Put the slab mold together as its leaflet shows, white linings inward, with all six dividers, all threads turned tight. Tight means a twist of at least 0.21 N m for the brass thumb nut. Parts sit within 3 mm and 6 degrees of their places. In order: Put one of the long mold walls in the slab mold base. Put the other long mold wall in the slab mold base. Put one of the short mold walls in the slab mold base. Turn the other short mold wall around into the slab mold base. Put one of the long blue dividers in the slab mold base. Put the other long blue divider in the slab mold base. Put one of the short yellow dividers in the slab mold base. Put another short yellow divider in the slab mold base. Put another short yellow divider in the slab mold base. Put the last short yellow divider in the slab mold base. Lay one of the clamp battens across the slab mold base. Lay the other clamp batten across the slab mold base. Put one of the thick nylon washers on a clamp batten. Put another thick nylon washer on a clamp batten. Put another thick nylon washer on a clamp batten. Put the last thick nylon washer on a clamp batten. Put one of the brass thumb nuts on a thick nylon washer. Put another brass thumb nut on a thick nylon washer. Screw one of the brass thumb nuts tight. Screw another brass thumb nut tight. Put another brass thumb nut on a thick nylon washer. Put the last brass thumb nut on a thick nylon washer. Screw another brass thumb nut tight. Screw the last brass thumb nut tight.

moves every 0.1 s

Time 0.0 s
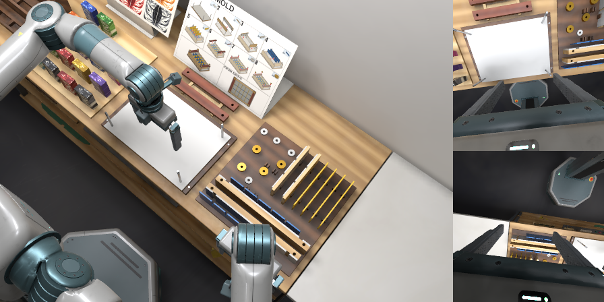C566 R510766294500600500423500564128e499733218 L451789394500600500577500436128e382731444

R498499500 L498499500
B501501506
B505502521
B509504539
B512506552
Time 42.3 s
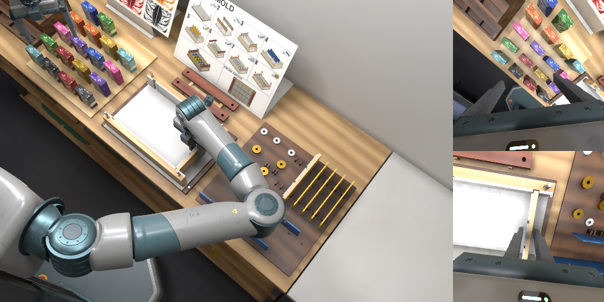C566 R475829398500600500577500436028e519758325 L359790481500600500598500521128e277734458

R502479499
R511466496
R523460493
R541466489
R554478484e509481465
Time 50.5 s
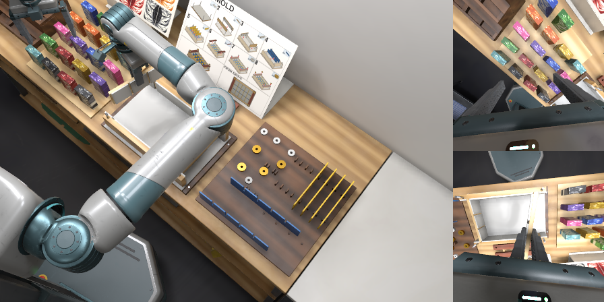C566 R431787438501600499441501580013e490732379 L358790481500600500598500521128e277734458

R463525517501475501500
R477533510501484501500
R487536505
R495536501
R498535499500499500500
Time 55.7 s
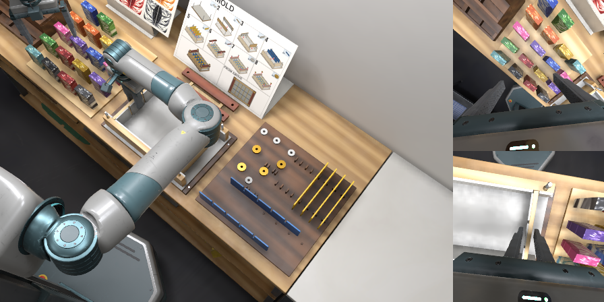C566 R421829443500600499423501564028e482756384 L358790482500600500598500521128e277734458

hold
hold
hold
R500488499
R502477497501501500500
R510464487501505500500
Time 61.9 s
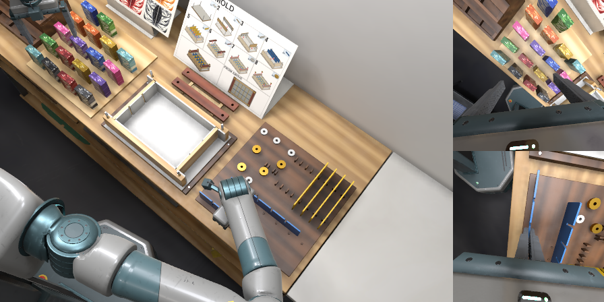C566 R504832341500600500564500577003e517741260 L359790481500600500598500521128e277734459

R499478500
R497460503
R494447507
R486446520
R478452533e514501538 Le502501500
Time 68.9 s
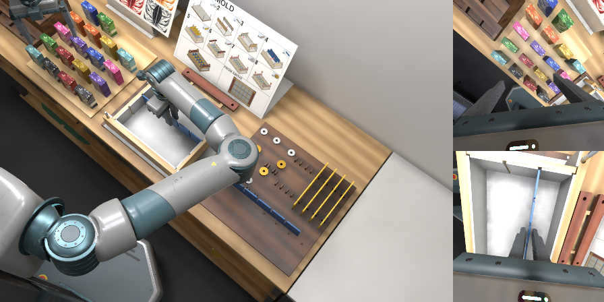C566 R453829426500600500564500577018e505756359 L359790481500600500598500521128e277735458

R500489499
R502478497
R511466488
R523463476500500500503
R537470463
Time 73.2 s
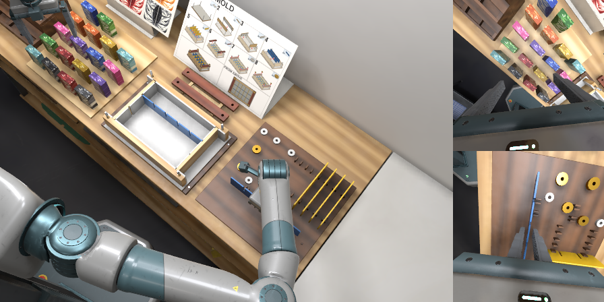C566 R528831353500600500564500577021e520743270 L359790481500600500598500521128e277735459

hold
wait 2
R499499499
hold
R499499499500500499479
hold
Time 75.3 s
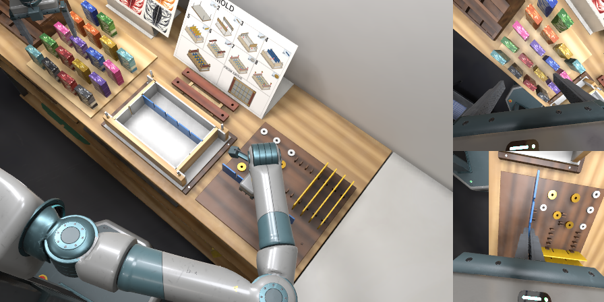C566 R520813359501600500564499577003e521740272 L359790481500600500598500521128e277735459

R444479539
R441483540
R440484540
R440485541
R440485541
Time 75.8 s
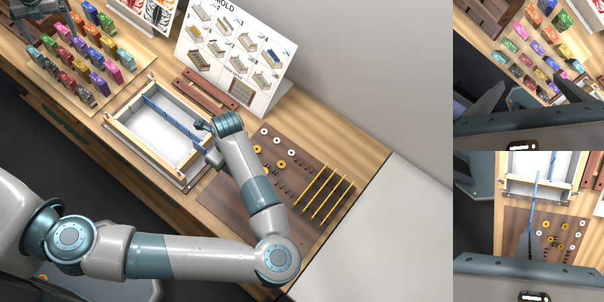C566 R499807374501600500564500577003e524741293 L359790481500600500598500521128e277735459

R441485541e500498567
R441484541
R441485540
R441484541
R440485541
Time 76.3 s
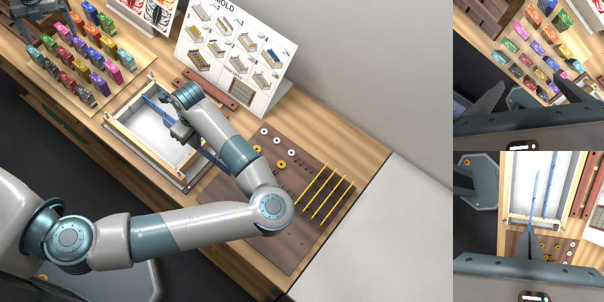C566 R476802391501600500564500577003e522740320 L359790481500600500598500521128e277735459

R441485541
R441486540e475493572
R442488540e471493570
R446497537e471497562
R452508532
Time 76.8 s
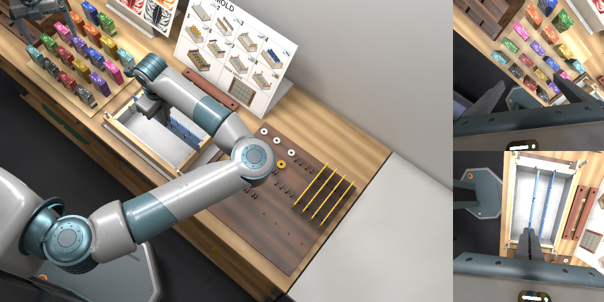C566 R451797409501600499564500577003e513738349 L359790481500600500598500521128e277735458

R465522523
R477531515
R488533507
R495529503
R498519500
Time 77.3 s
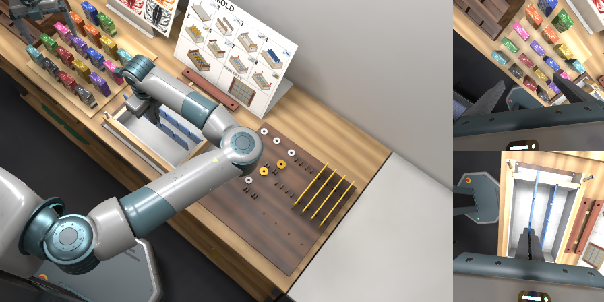C566 R443809415501600500564500577003e507745359 L359790481500600500598500521128e277735458

hold
hold
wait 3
R501499498
R502499498
hold
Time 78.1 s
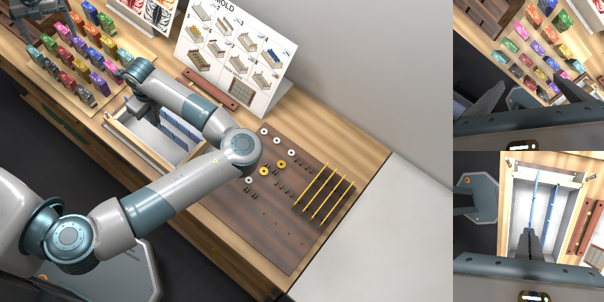C566 R443810414501600500564500577003e507746359 L359790481500600500598500521128e277735458

hold
hold
hold
R500501498
R500503498
R500505498
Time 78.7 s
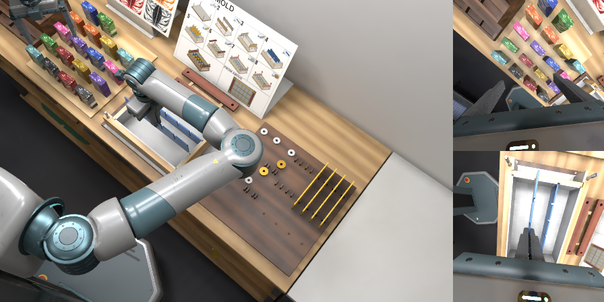C566 R443811414501600500564500577003e507747358 L359790481500600500598500521128e277735458

R500506498
R500507498
R500507499
R500507499
R500506499
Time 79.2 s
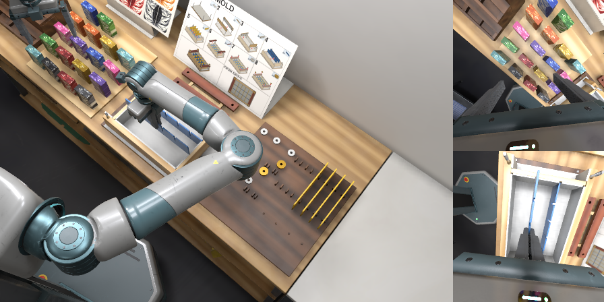C566 R443814414500600500564500577003e507748358 L359790481500600500598500521128e277735458

R500505499
R500504499
hold
hold
hold
hold
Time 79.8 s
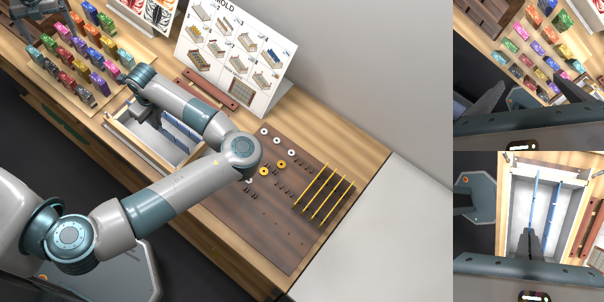C566 R443816414501600500564500577003e507749358 L359790481500600500598500521128e277735458

R500507498
R500515499
R500524498
R501528499
R501526499
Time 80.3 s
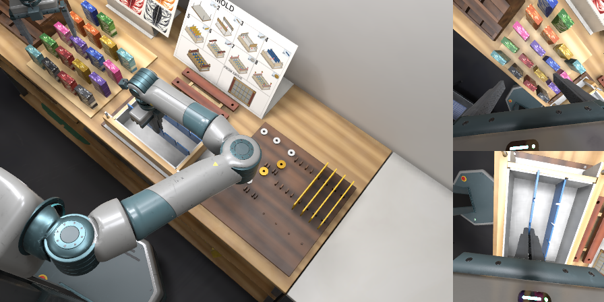C566 R443823414501600500564500577003e506753358 L359790481500600500598500521128e277735458

R500521499
R500515499
R500511499
hold
hold
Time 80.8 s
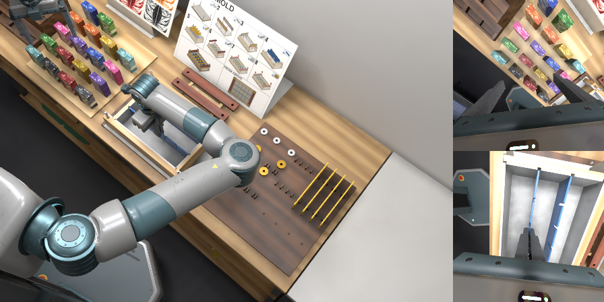C566 R443829414500600500564500577003e506757357 L359790481500600500598500521128e277735458

hold
R500501498500500500515
hold
hold
R500499499
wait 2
R500488499
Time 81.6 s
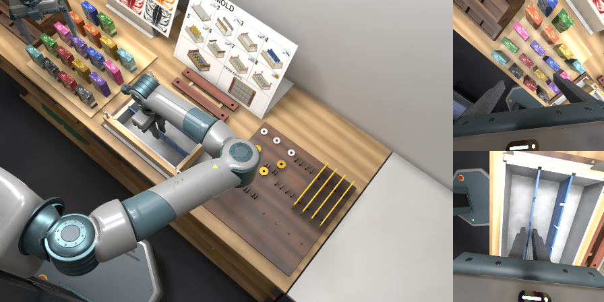C566 R443829414500600500564500577018e506758357 L359790481500600500598500521128e277735458

R503477498500501500500
R516467493500506500500e510479490
R532466487500512500503e518477476
R549473481500518500500
R561484476500522500500
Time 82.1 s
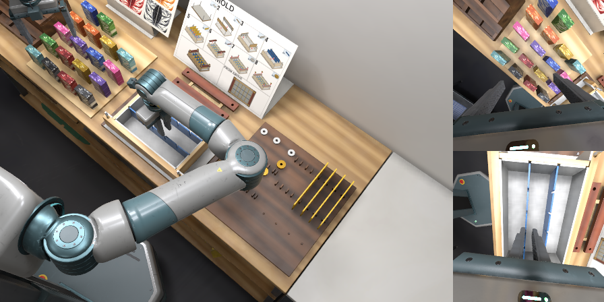C566 R451819411501600500572499570018e511751351 L358790481500600500598500521128e277735458

R567492474500525500500
R570496473500526500503
R570497473500526500503
R570497473500526500500
R570497473500526500500e513493448
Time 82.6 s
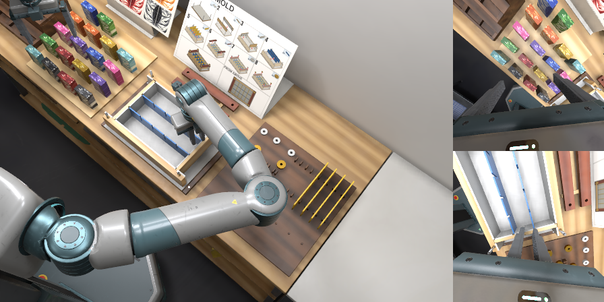C566 R479817401500600500591500541021e520748327 L359790481500600500598500521128e277735458

R570497473500526500500e510492452
R571496474500526499500e508491455
R570496474500526499500
R570496473500526499500
R569497473500526499500
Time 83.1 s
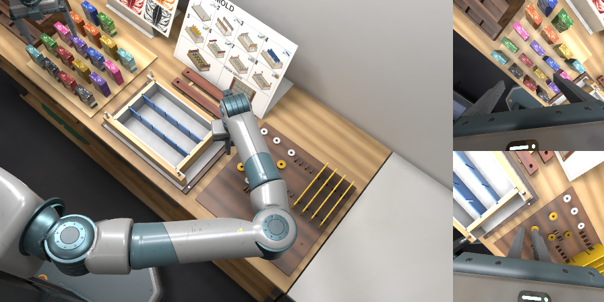C566 R507816391500600500600500505021e524745307 L359790481500600500598500521128e277735458

R570497473500525499500
R570497474500525499500
R570497473500525499500
R569497473500526499500
R569496473500526499500
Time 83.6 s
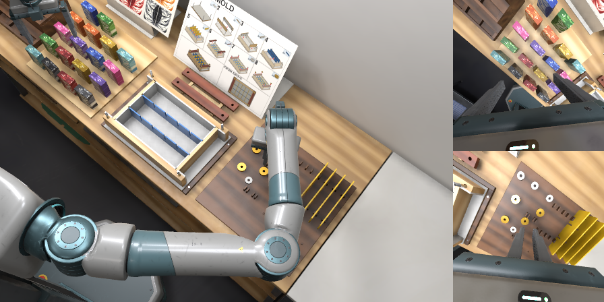C566 R536815381500600500595500470021e524744296 L359790481500600500598500521128e277735458

R569496474500526499500e500496495
R567496474500525499500e500494498
R562498476500523499500e500497503
R548503481500518499500
R532508487500512499500
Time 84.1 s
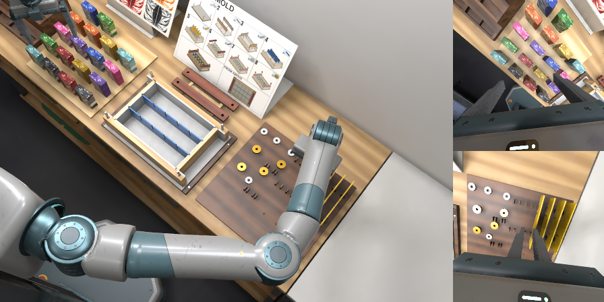C566 R562815371499600500580501440021e524743294 L359790481500600500598500521128e277735458

R516508493
R507505497500503499500
hold
R499499500
hold
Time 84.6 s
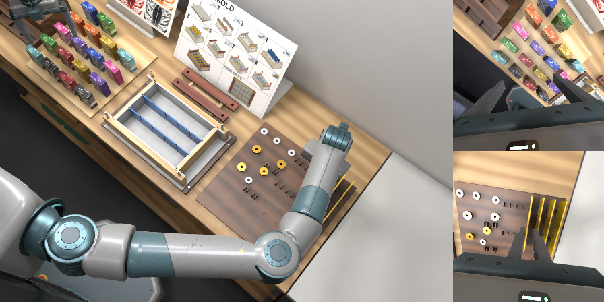C566 R566817369500600500577500436021e524744295 L359790481500600500598500521128e277735458

hold
hold
hold
R497498500
hold
hold
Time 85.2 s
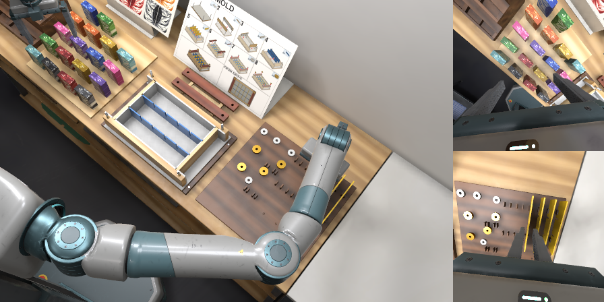C566 R566817370500600500577500436021e524744295 L359790481500600500598500521128e277735459

R498498500
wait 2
R499508500
R499519500
R499530500
R499535500
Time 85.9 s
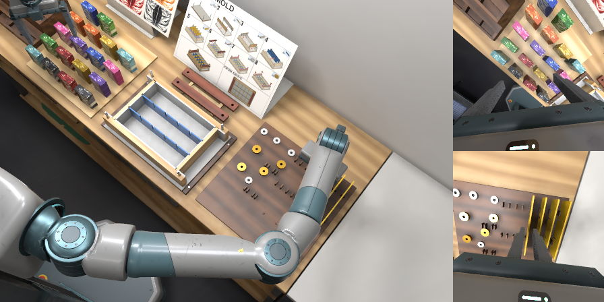C566 R566822370500600500577500436021e524745296 L359790481500600500598500521128e277735459

R499532500
R499525499
R499515499
hold
hold
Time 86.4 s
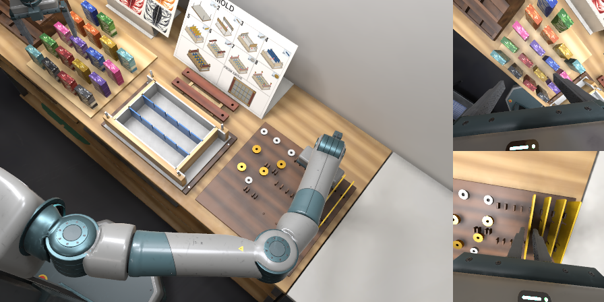C566 R566832370500600500577500436021e524749297 L359790481500600500598500521128e277735458

hold
hold
R498499499500500500479
hold
hold
R499498499
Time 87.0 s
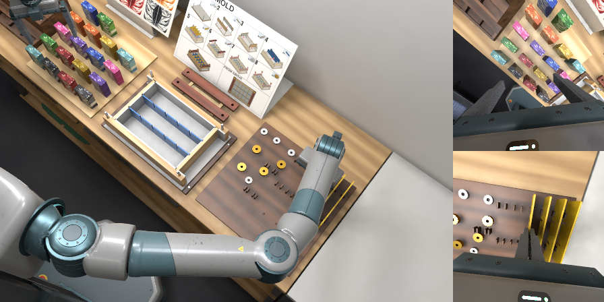C566 R566832370500600500577500436003e524749297 L359790481500600500598500521128e277735458

hold
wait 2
R499487500
R498475500
R493456502
R485445506
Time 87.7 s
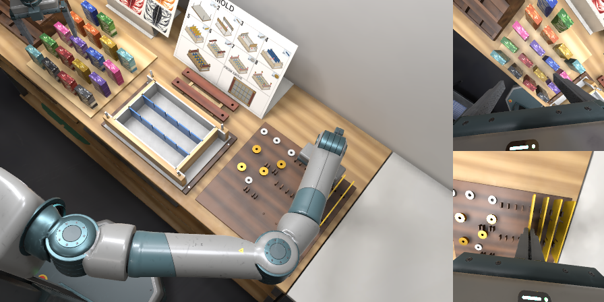C566 R565824370500600500577500436003e524747296 L359790481500600500598500521128e277735458

R469447514
R453457521
R441471527e501490509
R435479530
R433484531
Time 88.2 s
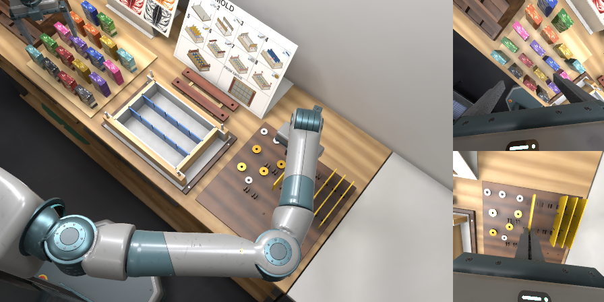C566 R549810378501600500577499436003e524742296 L359790481500600500598500521128e277735459

R431486531
R431487531
R431487531
R431487532
R431487532
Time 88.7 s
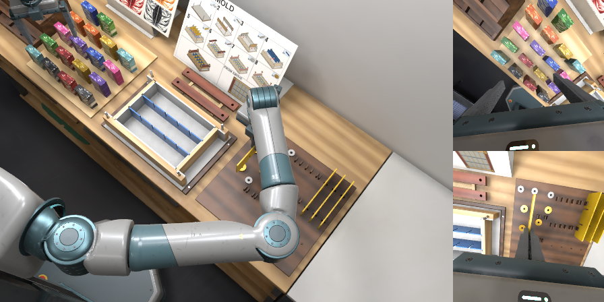C566 R521805391500600500577500436003e524742306 L359790481500600500598500521128e277735459

R432486531e496496542
R432486531
R432486531
R431487530
R432487531
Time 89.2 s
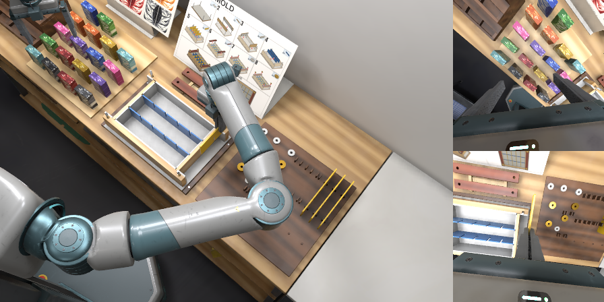C566 R492799405500600500577500436003e522740324 L359790481500600500598500521128e277735458

R432487531
R432487531
R432486531e477493559 Le502500501
R431486531e473490560
R432486531
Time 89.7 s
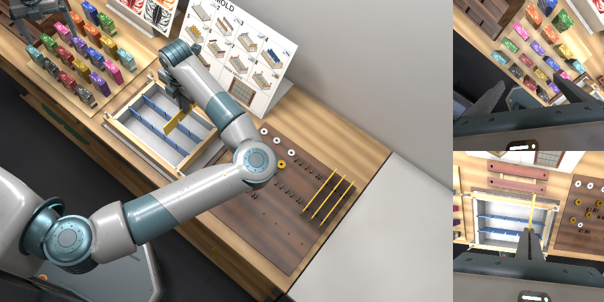C566 R467795417500600500577500436003e514738347 L359790481500600500598500521128e277735458

R432487531
R433488530
R436495529
R441504526
R454519520
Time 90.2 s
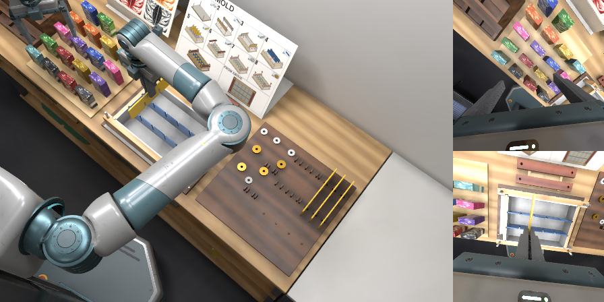C566 R439792431500600499577499436003e499735369 L358790481500600500598500521128e277735458

R467530514
R482536507
R492537503
R498534500
R499529499
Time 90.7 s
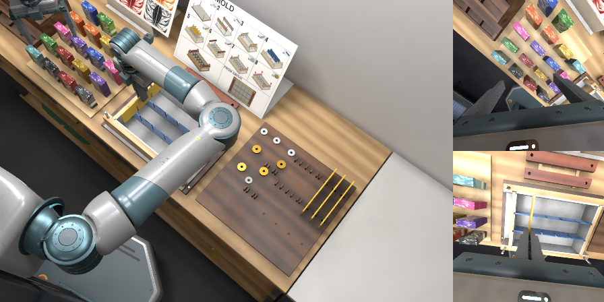C566 R432806434500600500577500436003e494743375 L359790481500600500598500521128e277735458

R500519498
hold
hold
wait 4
R502499498
hold
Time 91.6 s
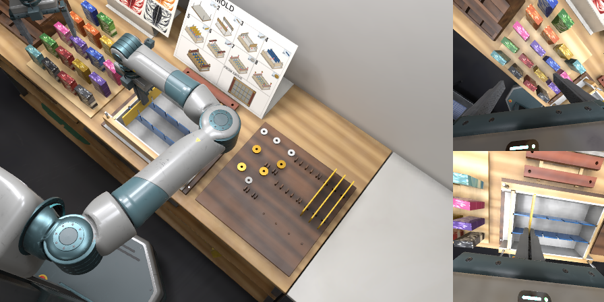C566 R432810434500600500577500436003e494746375 L358790481500600500598500521128e277735458

hold
hold
hold
R506494494
R514490487
R529488475
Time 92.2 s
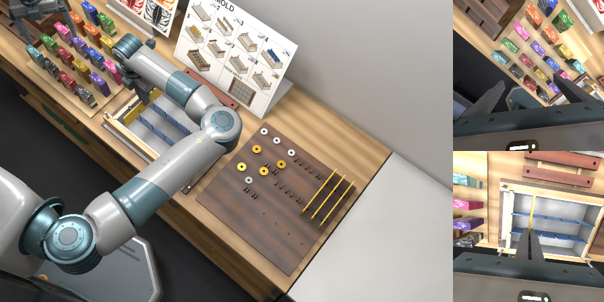C566 R434809432500600500577500436003e495746373 L358790482500600500598500521128e277735458

R542491464
R552494455
R556496451
R555497451e537497439
R551499455e532496441
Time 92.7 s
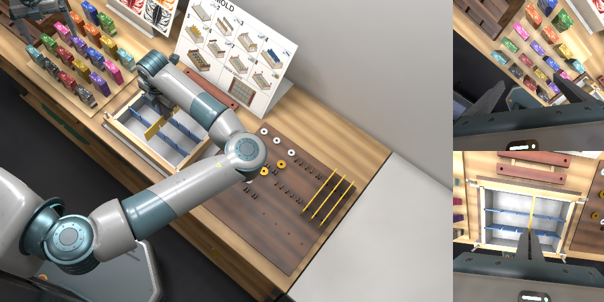C566 R451807418500600501577501436003e510745353 L359790481500600500598500521128e277735458

R539506466
R525512478
R512512488
R505507495
hold
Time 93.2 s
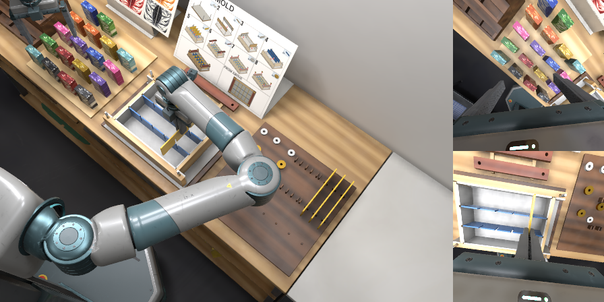C566 R464810407500600500577500436003e516745340 L359790481500600500598500521128e277734458

hold
hold
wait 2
R499500500
hold
hold
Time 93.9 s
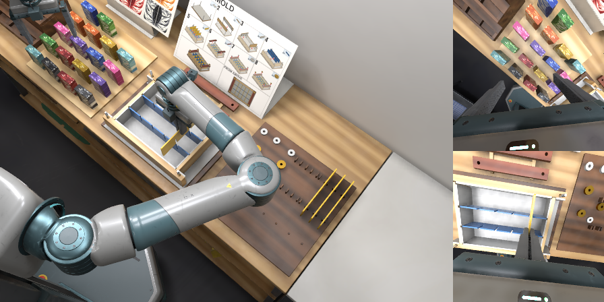C566 R464810407500600500577500436003e516746340 L359790481500600500598500521128e277734458

R499499499
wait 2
R500500499
R500502499
R500505499
R500507499
R500507499
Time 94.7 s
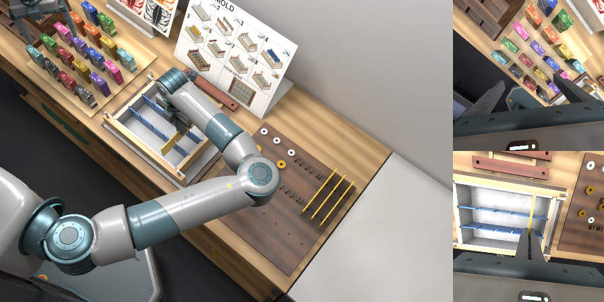C566 R464812407500600500577500436003e516746340 L359790481500600500598500521128e277734458

R499507499
R499506499
R499507499
R500507499
R500507499
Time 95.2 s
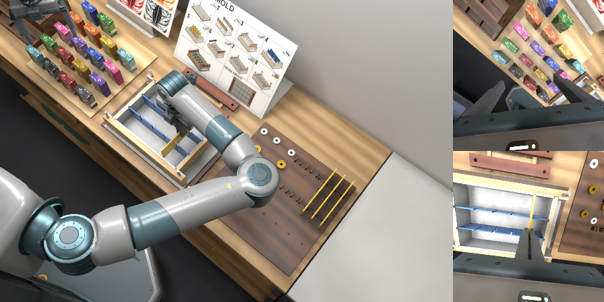C566 R464815407500600500577500436003e516748340 L359790481500600500598500521128e277734458

R500507499
R500507499
R500507499
R500506499
R500506499
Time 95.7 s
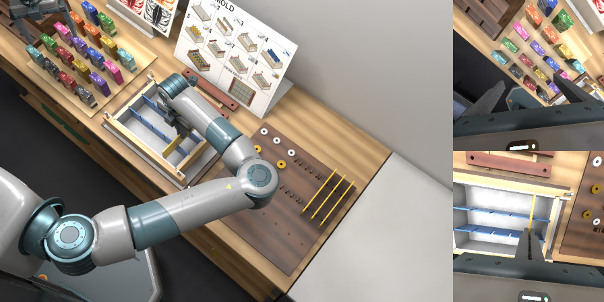C566 R464818407500600500577500436003e516750340 L359790481500600500598500521128e277734458

R500506499
R500507499
R499507499
R499507498
R499507498
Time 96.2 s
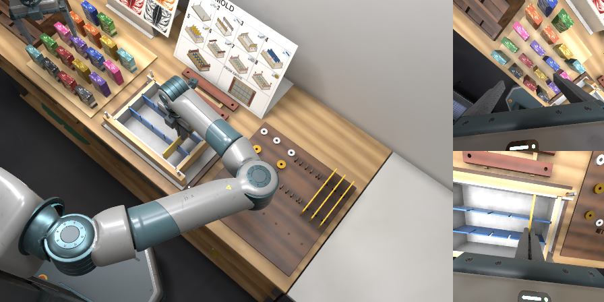C566 R464821408500600500577500436003e516752340 L359790481500600500598500521128e277734458

R500507499
R500507499
R500507499
R500507499
R500507499
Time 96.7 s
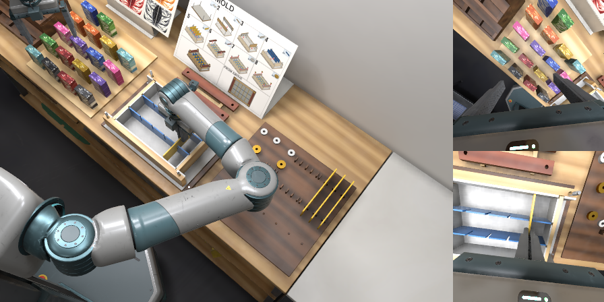C566 R464824407500600500577500436003e515753340 L359790481500600500598500521128e277734458

R500506499
R499506499
R499506499
R499507499
R500507499
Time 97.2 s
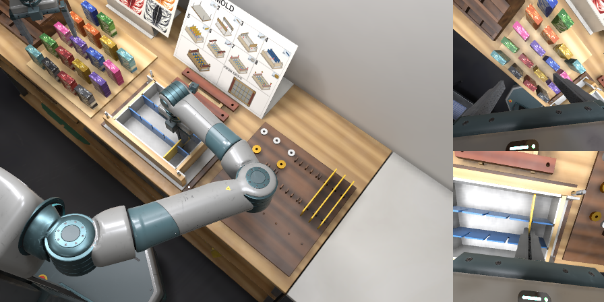C566 R464827407500600500577500436003e515755340 L359790481500600500598500521128e277734458

R500506499
hold
hold
hold
R500501499500500500515
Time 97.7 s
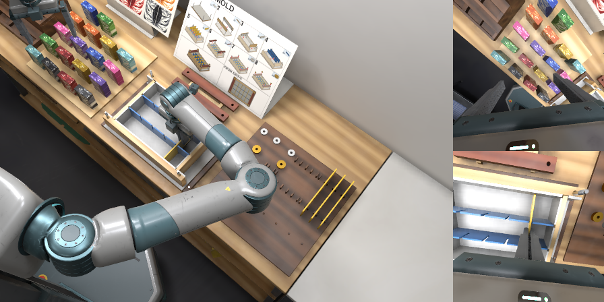C566 R464829407500600500577500436003e515756340 L359790481500600500598500521128e277734458

hold
hold
hold
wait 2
R500488499
R503478498
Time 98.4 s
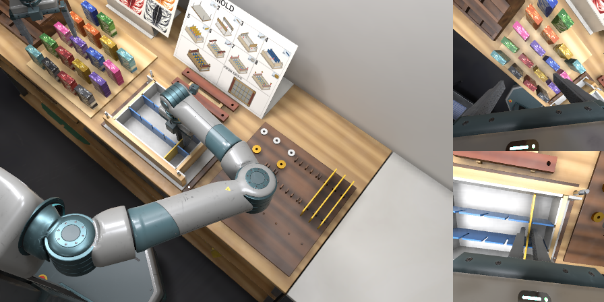C566 R464829407500600500577500436018e515756340 L359790481500600500598500521128e277734458

R516470492
R532469485500500500503e513478474
R549476478
R560485475
R566492473
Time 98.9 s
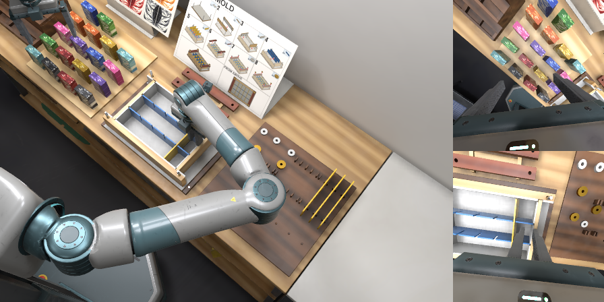C566 R477819402500600500577500436021e520749328 L359790481500600500598500521128e277735458

R568495472
R568495472
R568496472
R567496472500500499500
R567496472e503492464
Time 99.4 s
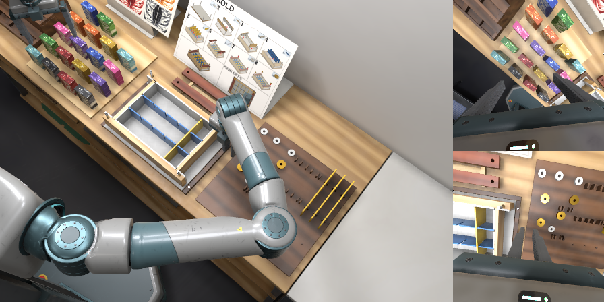C566 R504817392499600500577500436021e524746308 L359790481500600500598500521128e277735458

R567496471e502490466
R568495471
R568495472
R568495472
R567496472
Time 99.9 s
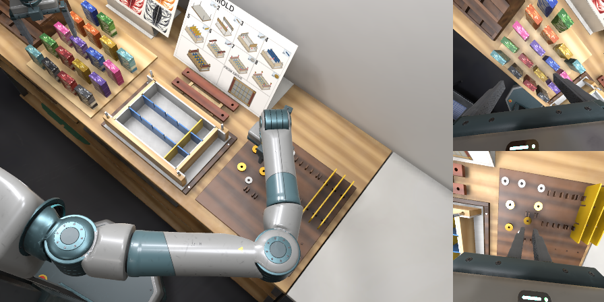C566 R532816381499600500577500436021e524743295 L359790481500600500598500521128e277735458

R567496472
R567496471
R567495472
R565495473
R560497475
